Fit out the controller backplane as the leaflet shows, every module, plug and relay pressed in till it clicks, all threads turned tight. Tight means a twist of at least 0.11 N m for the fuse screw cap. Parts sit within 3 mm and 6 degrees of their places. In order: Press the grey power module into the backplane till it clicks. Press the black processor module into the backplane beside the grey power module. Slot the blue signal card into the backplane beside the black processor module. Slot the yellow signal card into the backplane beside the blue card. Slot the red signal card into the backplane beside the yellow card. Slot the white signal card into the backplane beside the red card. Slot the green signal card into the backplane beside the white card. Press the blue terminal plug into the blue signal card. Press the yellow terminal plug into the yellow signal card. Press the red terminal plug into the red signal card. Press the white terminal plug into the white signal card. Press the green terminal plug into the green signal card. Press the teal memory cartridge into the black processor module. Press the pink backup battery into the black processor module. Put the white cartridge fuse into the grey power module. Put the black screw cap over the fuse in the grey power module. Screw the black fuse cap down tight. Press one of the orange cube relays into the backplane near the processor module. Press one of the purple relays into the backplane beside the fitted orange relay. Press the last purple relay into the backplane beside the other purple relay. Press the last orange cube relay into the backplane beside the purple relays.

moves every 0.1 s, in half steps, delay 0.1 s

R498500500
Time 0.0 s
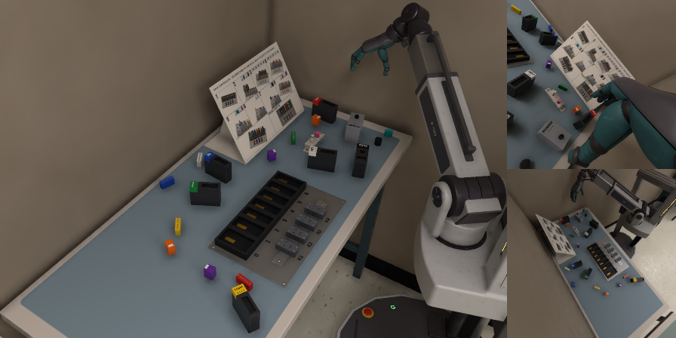C540 R607712628500600499403500525093t515490622i521603619m504605623r487605619l472601598e637671602

R498494500
R498482500e500482500
R496468500e500468500
R496456500e500456500
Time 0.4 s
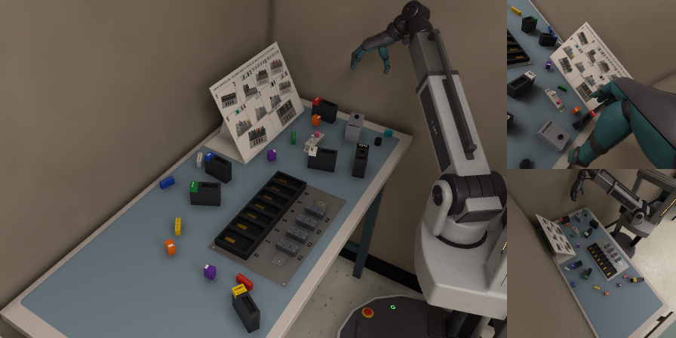C540 R608709628500600499403500525093t515490622i521603619m504605623r487605619l472601598e637670602

R498446500e500448500
R498450500e502452500
R498468498e500468500
R496468498e500466498
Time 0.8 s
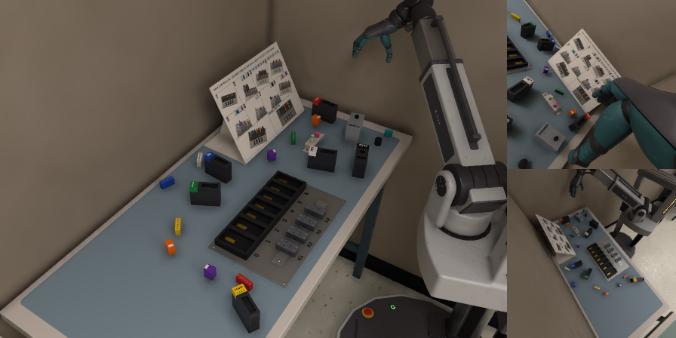C540 R607699628500600499403500525093t515490622i521603619m504605623r487605619l472601598e637659602

R496460500e500460500
R498462500e500462500
R498464500e502464500
R498472500e500470500
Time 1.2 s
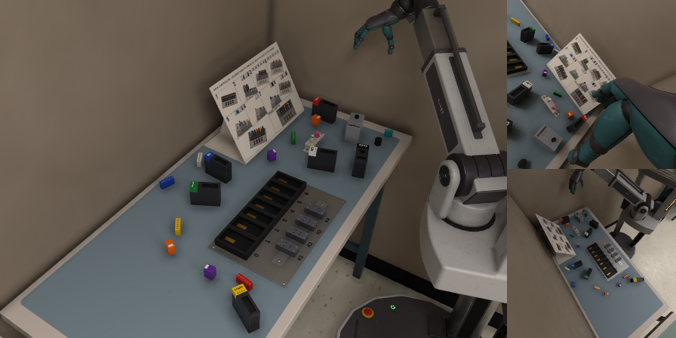C540 R607691628500600499403500525093t515490622i521603619m504605623r487605619l472601598e637651602

R498486500
hold
hold
R496498500
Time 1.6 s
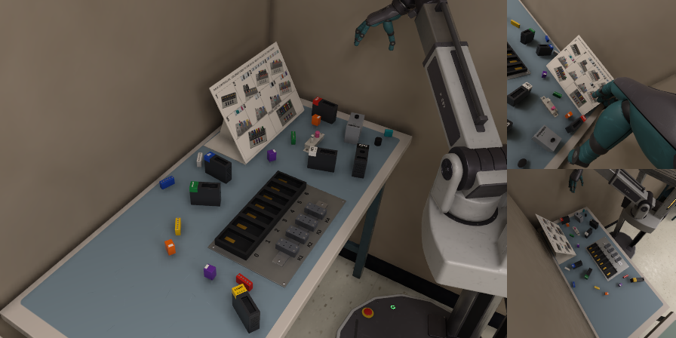C540 R608688628500600499403500525093t515490622i521603619m504605623r487605619l472601598e637648602

hold
hold
R491500493498506498500
R479500484494512498500
R462500471490522495500
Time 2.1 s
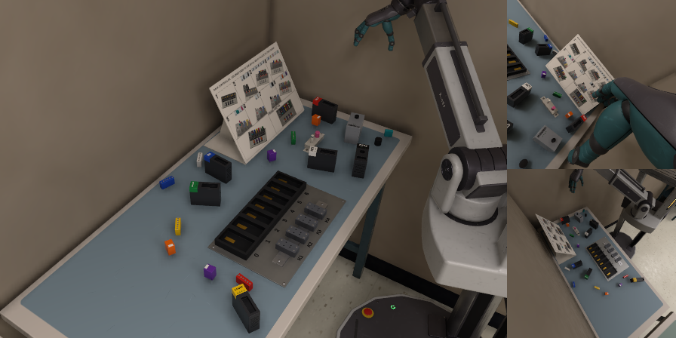C540 R606688627501600498404501528093t515490622i521603619m504605623r487605619l472601598e636648602

R449502460487532491500
R432504446483542487500
R421506437481550484500
R415506433481554480500
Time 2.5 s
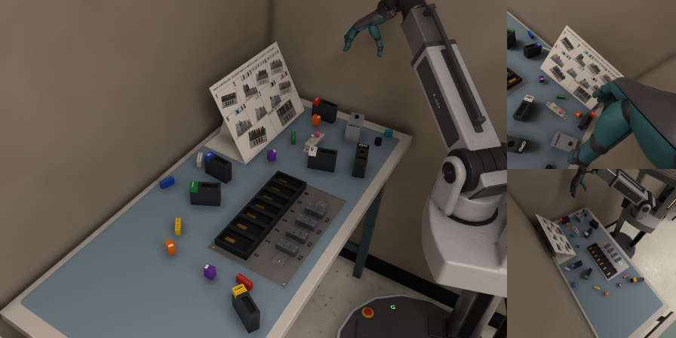C540 R595689617507599486416514552093t515490622i521603619m504605623r487605619l472602598e624647593

R415506433482552478500
R424504442484546479500
R438502453487538481500
R456502468491526487500
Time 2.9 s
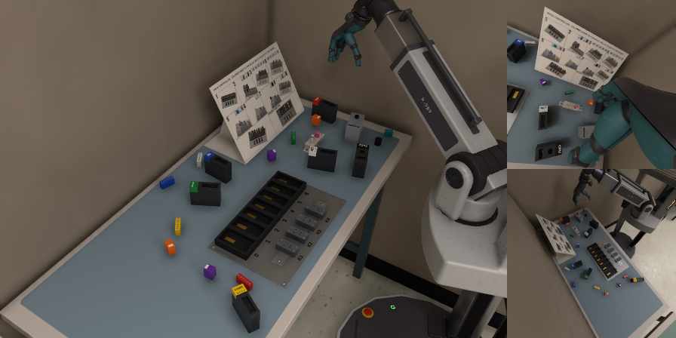C540 R578690603515594470444533576093t515490622i521603619m504605623r487605619l472602598e602645580

R472502480495516492500
R485502489496508496500
hold
hold
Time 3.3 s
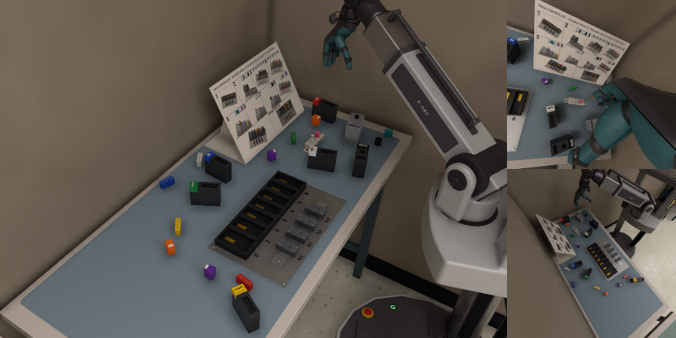C540 R573690598516592464455539580093t515490622i521603619m504605623r487605619l472602598e593645576

hold
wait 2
R494500502
hold
hold
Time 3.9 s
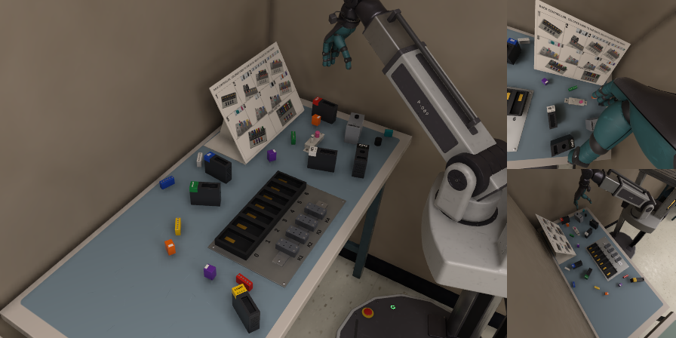C540 R573690599516592464455539580093t515490622i521603619m504605623r487605619l472602598e592645577

hold
R491500491
R482500476500498500500
R469498457498496500500
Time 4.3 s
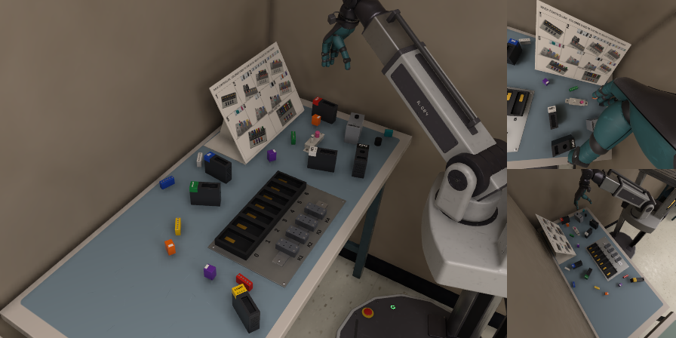C540 R572690597516592464454539580093t515490622i521603619m504605623r487605619l472602598e592645576

R455498440498496500500
R444498425498494500500
R437498415496492500500
R435500411496494500500
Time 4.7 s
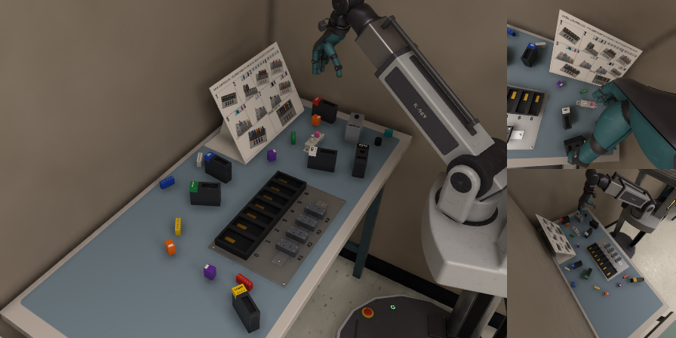C540 R562690583518592464451540578093t515490622i521603619m504605623r487605619l472602598e585644566

R433500410496494500500
R433498410494494500500
R433498410494494500500
R433498410496492500500
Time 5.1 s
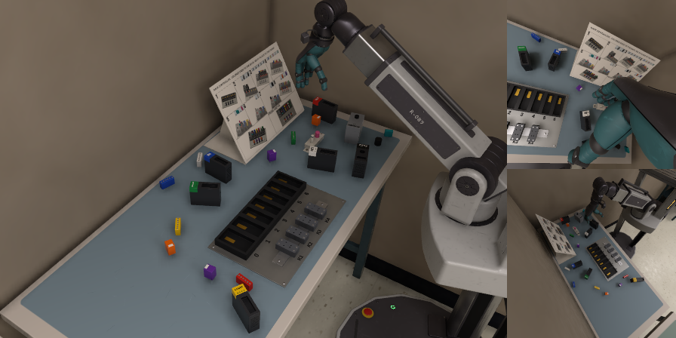C540 R548689563521590463448542574093t515490622i521603619m504605623r487605619l472602598e574644550

R435498411496492500500
R435498411494494500500
R435498411494494502500
R442498423494494502500
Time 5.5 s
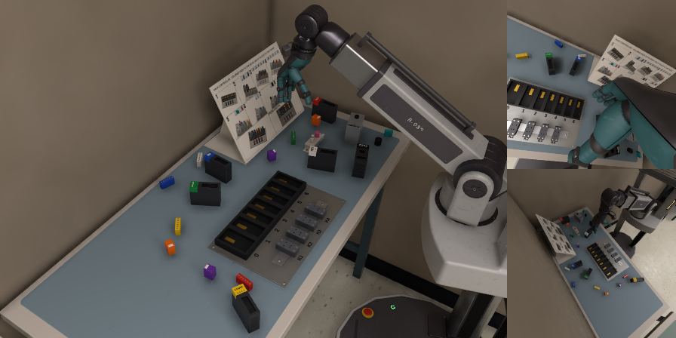C540 R534689542524589462445544570093t515490622i521603619m504605623r487605619l472602598e562644535

R451498436496494500500
R464500453
R476500472496498502500
R487500489
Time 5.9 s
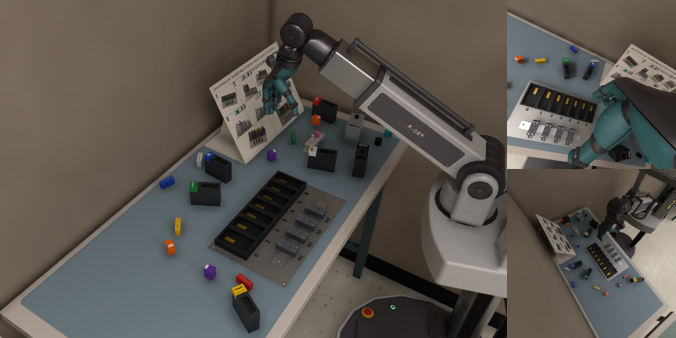C540 R525689529525589462442546568093t515490622i521603619m504605623r487605619l472602598e553643524

hold
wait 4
R500500502
hold
hold
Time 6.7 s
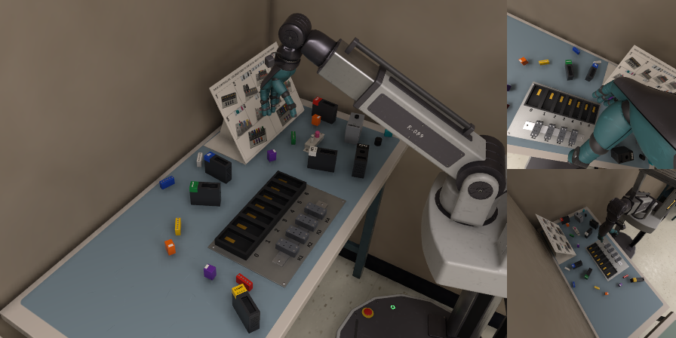C540 R524689528525588460442546567093t515490622i521603619m504605623r487605619l472602598e552643524

hold
R492500495500502500500
R483498485
R470496468498504500500
R459494455498506500500
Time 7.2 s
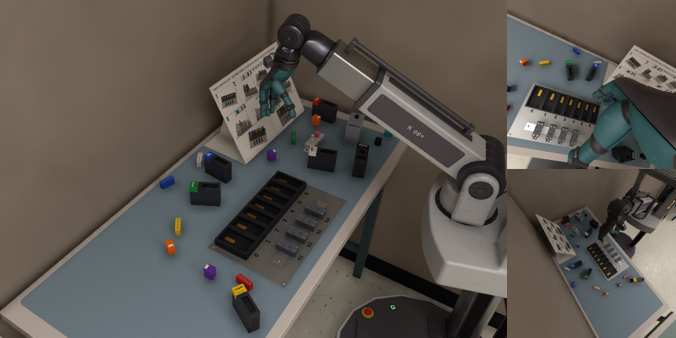C540 R523688527524588460442546567093t515490622i521603619m504605623r487605619l472602598e550643522

R448492442496506500500
R439490431496508502500
R434490426496508502500
R434490424494508502500
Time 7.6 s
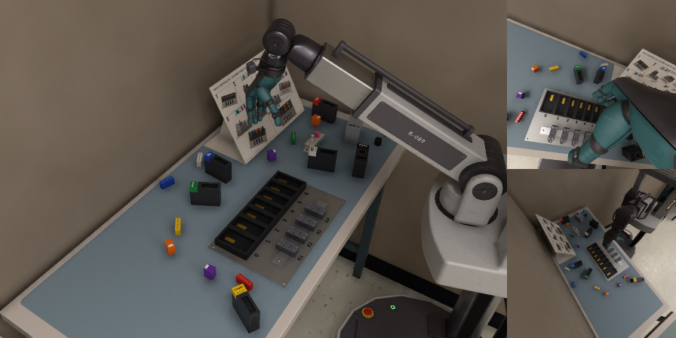C540 R512687514522588457446547569093t515490622i521603619m504605623r487605619l472602598e541641512

R436490427494508500500
R436488427494510500500
R436490427494510502500
R437490429494508502500
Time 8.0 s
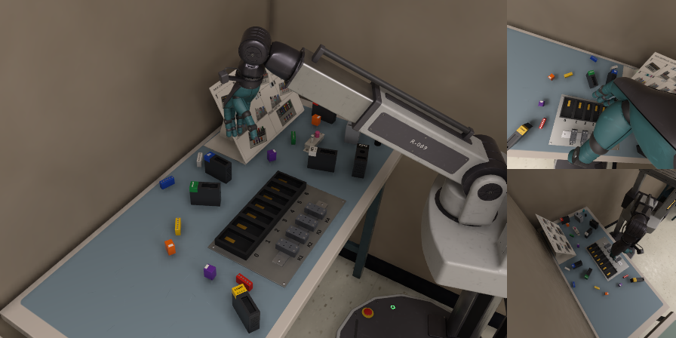C540 R497684496520586453451550571093t515490622i521603619m504605623r487605619l472602598e527638499

R445490439496506502500
R454492450496506502500
R471496466
R481496480498502500500
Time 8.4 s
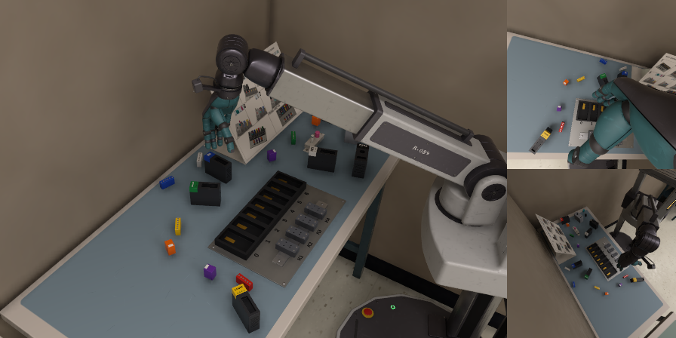C540 R485682482517585450454552572093t515490622i521603619m504605623r487605619l472602598e516636488

R491498491498502500500
hold
R500500504
hold
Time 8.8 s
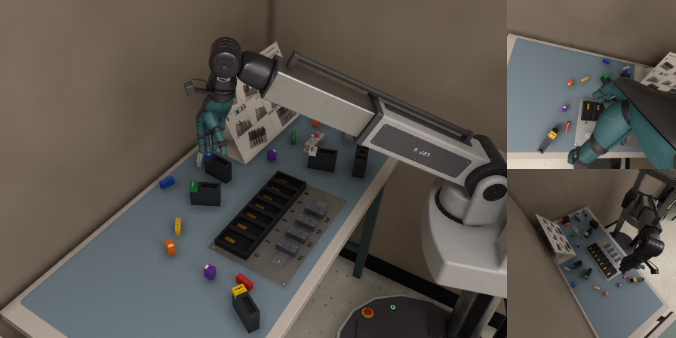C540 R483682478516584449455552572093t515490622i521603619m504605623r487605619l472602598e514635485

hold
hold
R507506515500498502500t500503500i500497501m500497500r500497500l500498501
R518512528502496502500t500507500i500494502m500493500r500493500l500495503
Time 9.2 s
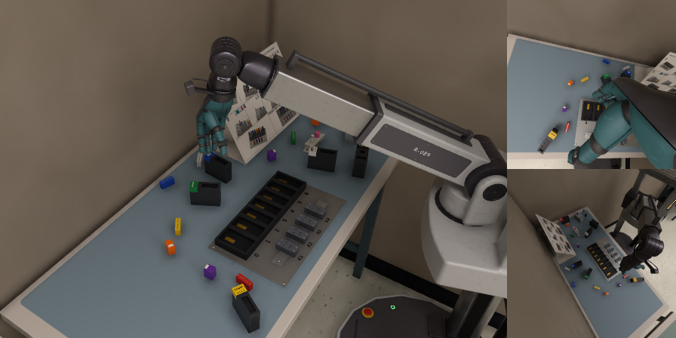C540 R483682479516584449455552572093t515490622i521603619m504605623r487605619l472601598e514635486

R535520545504496504500t500510500i500491503m500490500r500490500l500493504
R547528560506494506500t500511500i500490503m500489500r500489500l500494503
R560536575506492506500t500510501i500496501m500497500r500495500
R567540586507490507500t500501500r500501500l501500500
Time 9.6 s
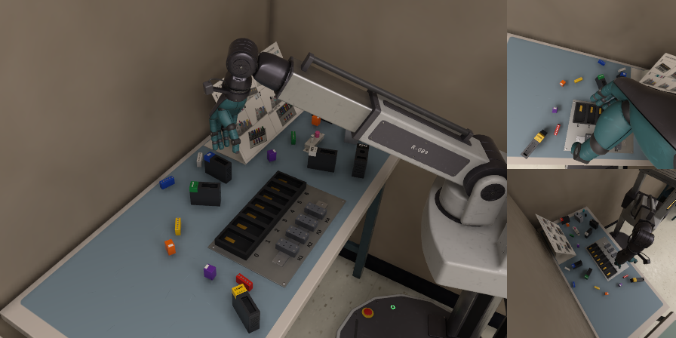C540 R491687489515586452450548572077t515501622i521593622m504594623r488594620l472594602e522640492

R569542590507490507500t500501500i500499500m500498500r500499500l500498501
R569544590507490507500t500509500i500493501m500495500l500498501
R571544590509488507500t501526498i499485502m500491500
R571542588509490507500t500499500i500501500m500499500
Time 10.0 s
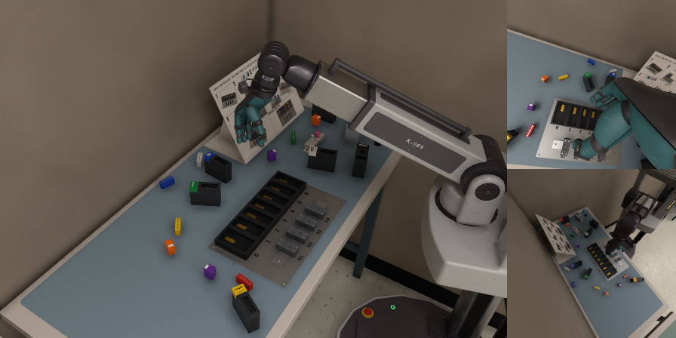C540 R507697509513590457441542570067t515508623i521589623m504591623r488593620l472592603e540650507

R569542588509490507500i500505500r500499500
R569544590509490507500
R571544590509490507500
R569542590510488505500t500498499
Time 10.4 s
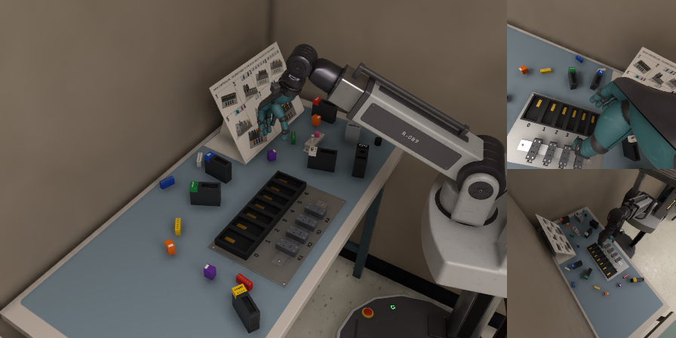C540 R523707529511593464434534567071t515505623i521591622m504591623r488592620l472592603e558659520

R558542597510488505500
R548544602510490505500
R542542604510490505500
R544542606510490505500
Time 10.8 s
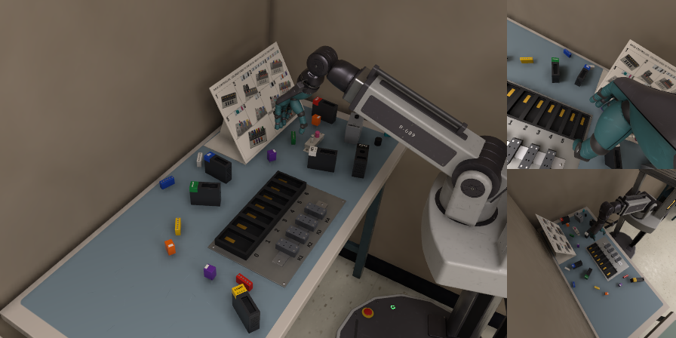C540 R536716550509595470427527562072t515504622i521591622m504591623r488592620l472592603e572668535

R548540604510490505500
R554540601510490505500
R561540595510490505500
R565540591510490503500
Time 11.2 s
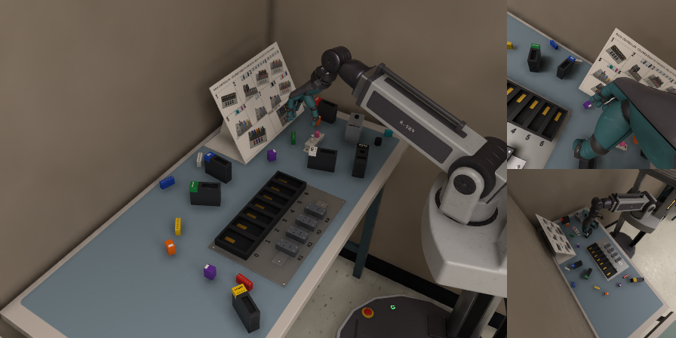C540 R547725573507597477421520557072t515504622i521591622m504591623r488592620l472592603e583676552

R571542588510490503500
R578542582510490503500
R582542575510490503500
R587544571510488503500
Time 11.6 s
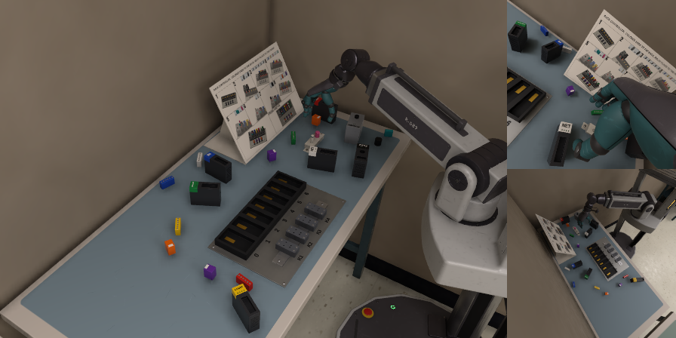C540 R564734592505598483415513552072t515504622i521591622m504591623r488592620l472592603e597684566

R589544567510488503500
R587544567510488503500
R585546571510488503500
R580546577510488503500
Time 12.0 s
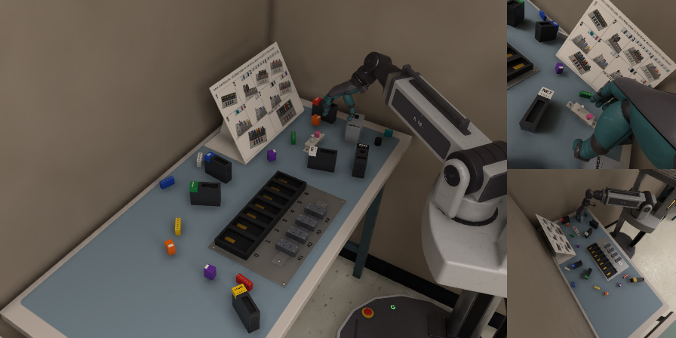C540 R584744607503599490410507544072t515504622i521591622m504591623r488592620l472592603e615693578

R570542578510490501500
R562540577510490501500
R551532566508492501500
R542526552506494498500
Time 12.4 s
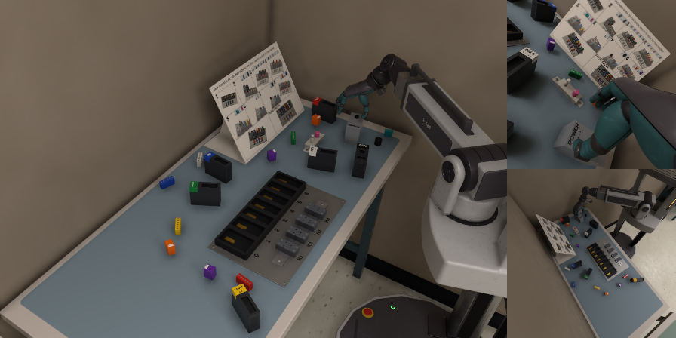C540 R599754624501600497407502537072t515504622i521591622m504591623r488592620l472592603e629701593

R527516536506496498500
R516510521504496500500
R507506511
hold
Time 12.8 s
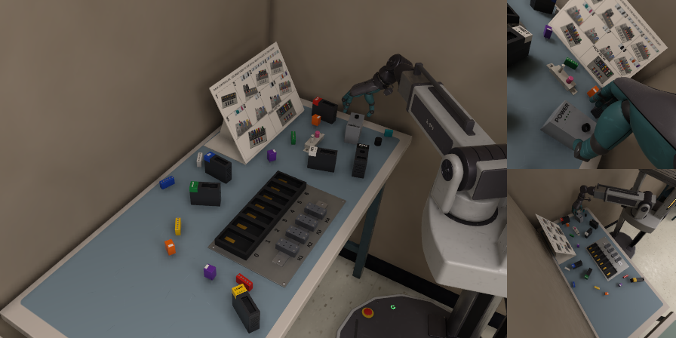C540 R605757632500600500406500533072t515504622i521591622m504591623r488592620l472592603e635705601

hold
hold
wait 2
R496498498
R496498496
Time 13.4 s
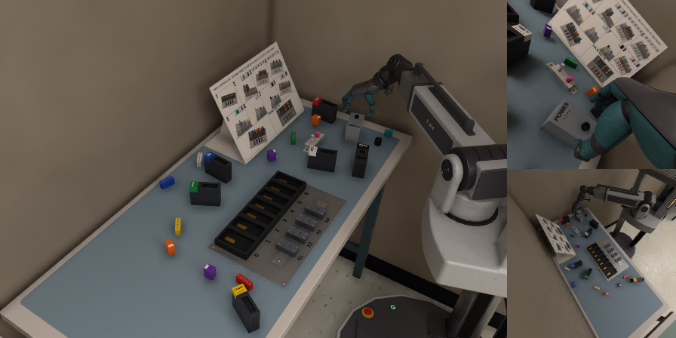C540 R605757632500600500406500533072t515504622i521591622m504591623r488592620l472592603e635705601

hold
hold
hold
R498516500
R498534500498502500500t500501500i500498500m500498500r500499500l500499501
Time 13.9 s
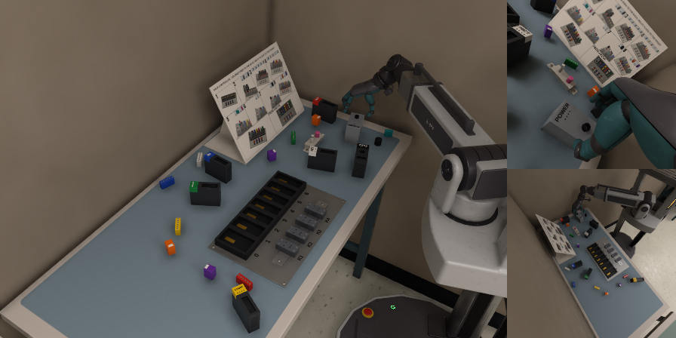C540 R605757631500600500406500533072t515504622i521591622m504591623r488592620l472592603e635705601

R498546500t500504500i500495500m500495500r500496500l500496501
R498550500
R498538500t500504500i500494500m500495500r500496500
R498524500i500493500m500495500r500496500l500501500
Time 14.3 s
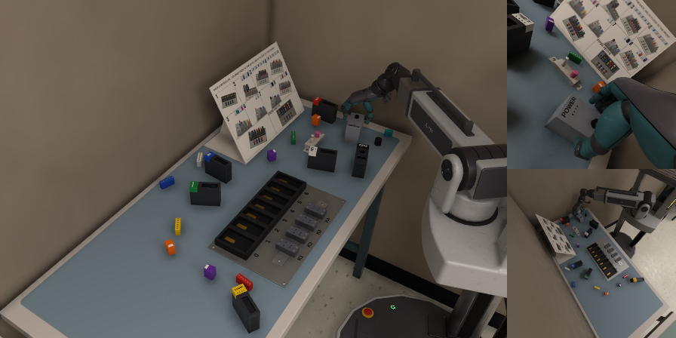C540 R605766631500600499406500534065t515507622i521587622m504587623r488589620l472589604e635713601

R498510500t500502500i500491500m500495500r500496500l500503499
Rt500502500i500493500m500495500r500496500l500502500
Rt500503500i500494500m500495500r500496500l501499500
Rt500504500i500500501m500495500r500495500l501500500
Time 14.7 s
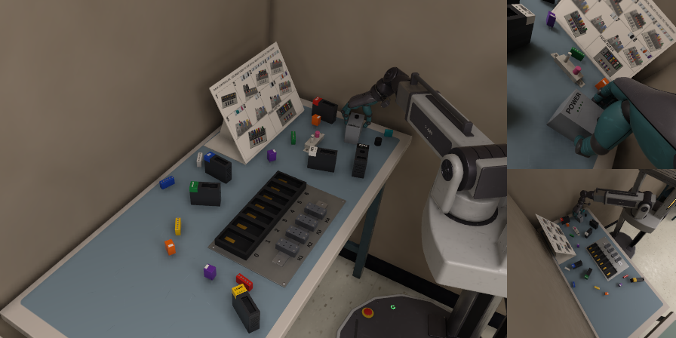C540 R605770631500600499406500534055t515510622i521579623m504582623r488584620l472590604e635715601

R500500498t500504500i500501500m500495500r500495500l500498501
Rt500502500m500495500r500495500l500500501
R498500500t500506500i500496500m500497500r500494500l500498501
Rt501522496i500487499m500493498r500494500l500496501
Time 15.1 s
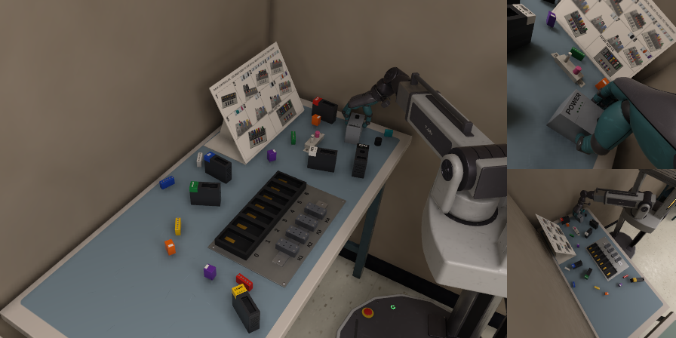C540 R605770631500600499406500534050t515513622i521579623m504578623r488579620l472589604e635715601

Rt503537489i499479497m500489497r500495499l500493502
Rt504541485i499478495m500488496r500493499l500491502
Rt504542485i499476495m500486496l500489502
Rm501485496l500489502
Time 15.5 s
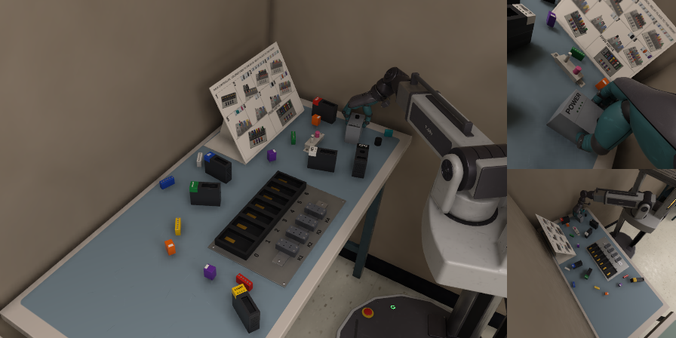C540 R605770631500600499406501534046t516515622i520576623m504576623r488576620l472582606e635715601

R498496500i500475495
R498492500t503541484r501493499l501494500
R498484500l501499500
R498474498t500542483
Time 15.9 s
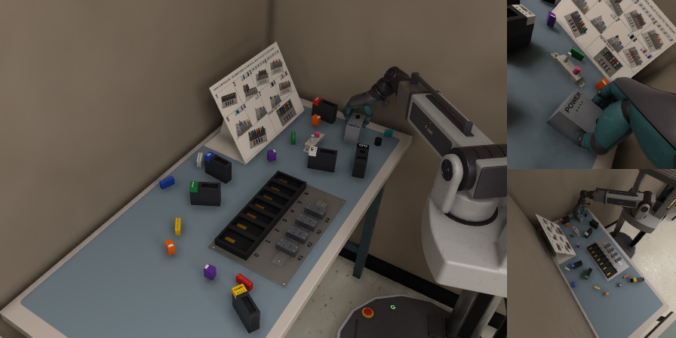C540 R605769631500600499406501534045t518515622i520576623m504575623r487575620l472573608e635715601

R498464498m500487496r500494499l500498500
R498458500
R498462500t499541483l500499500
R496470500l501498500
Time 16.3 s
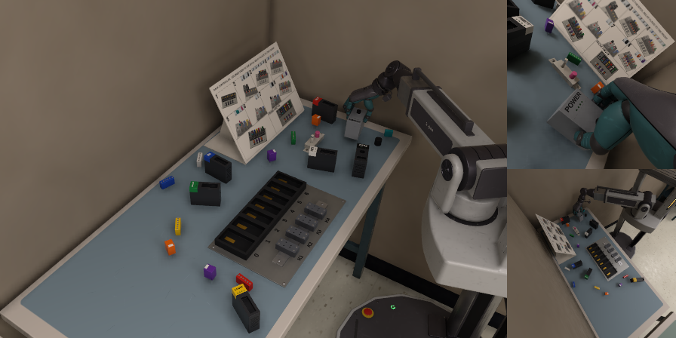C540 R605762631500600499406501534045t518515622i520576623m504575623r487574620l472573608e635709601

R496484500t498541483
hold
hold
R496484496
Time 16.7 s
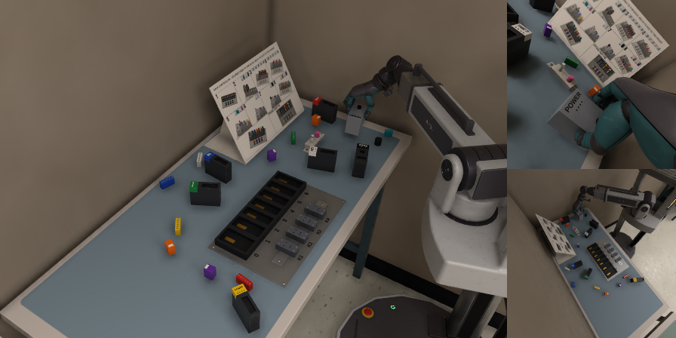C540 R605758631500600499406501534045t518515622i520576623m503576623r487575620l472573608e635706601

R491468489500504500500t497541483m501486496r501494499l500497500
R476460472502510502500
R458460452504518504500
R435470441506526506500
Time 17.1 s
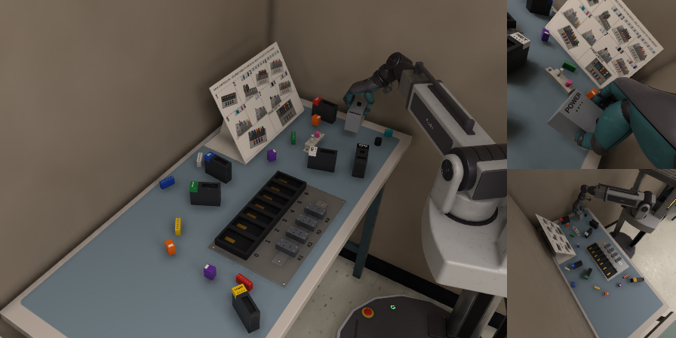C540 R603753629500600500407500538045t517515622i520576623m503576623r487575620l472574608e633702597

R413484439505534508500
R395494459503536510500
R383500481501536512500l500498500
R379502480501534512500
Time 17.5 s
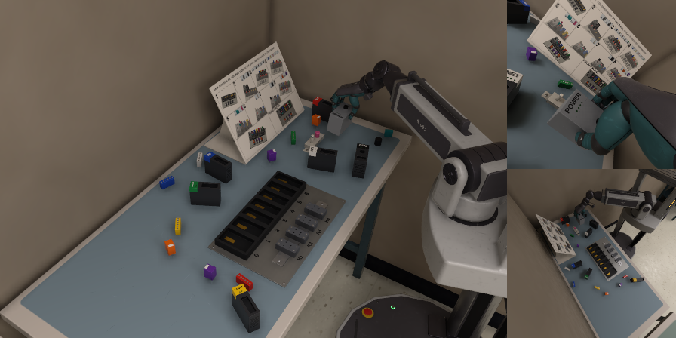C540 R585749617495600504419493558045t516515622i520576623m504576623r488575620l472574607e620700578

R380502470499530512500
R387500457497528512500
R388500445495528512500
R395500433495526510500
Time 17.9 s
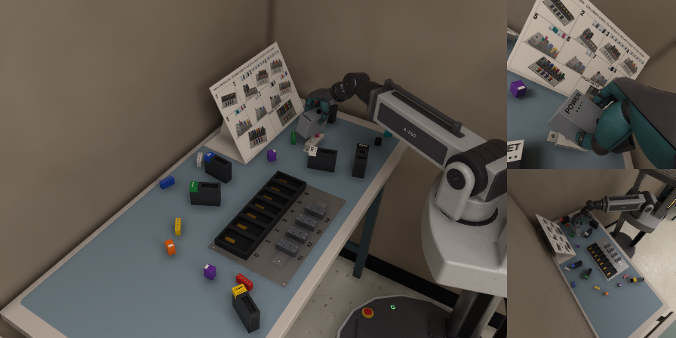C540 R559750611488599505436488576045t516515622i520576623m504576623r488575620l472574607e599702568

R404502426493524509500t498541483
R412502417491524509500
R417502409489524507500
R427500404489524507500
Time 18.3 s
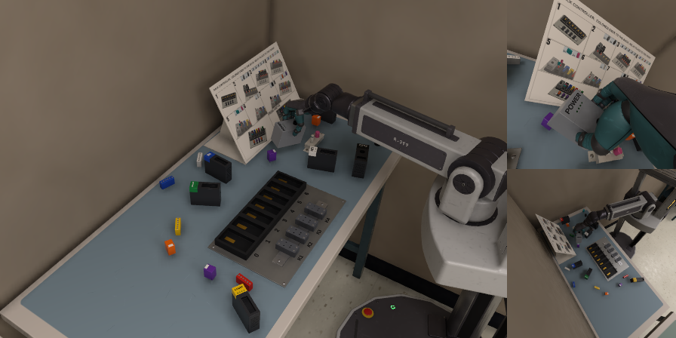C540 R538750595482598503453489588045t515515622i520576623m504576623r488576620l472575607e581703553

R436500399488524505500
R446502395486524503500
R453502390486526503500
R465502385486526503500
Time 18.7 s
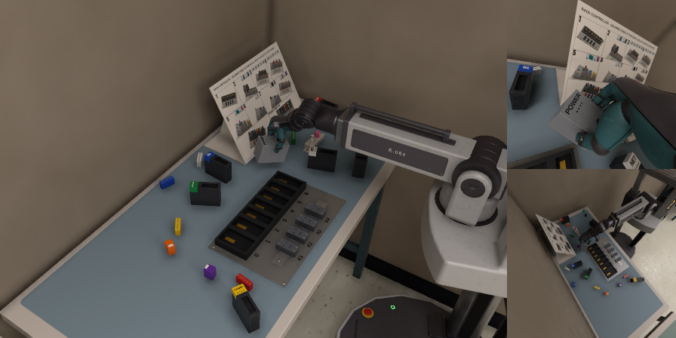C540 R524751572480598499471495596045t515515622i520576623m504576623r487576620l472575607e567703534

R475502384484526501500
R487502383482528497500
R495502381480530494500
R501502384481530492500
